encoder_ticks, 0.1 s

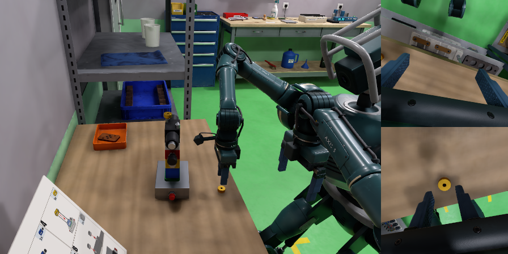R joints 126 30 -123 114 -65 67 82, 393 -112 64, 0 0 -100, -21 -98 0, 36. L joints 104 32 -68 124 118 -106 98, 290 94 188, 0 0 -100, 0 100 0, 110. Torso joints 252. Base. Camera 734 556 646, -28 -83 -48, -95 30 3
3481,2386,647,3344,1306,2813,2982,36,3237,2416,1270,3457,3386,837,3162,110,252,0,0,2048

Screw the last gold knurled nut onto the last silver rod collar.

3460,2385,633,3356,1277,2784,2997,36,3237,2416,1270,3457,3386,837,3162,110,252,0,0,2048
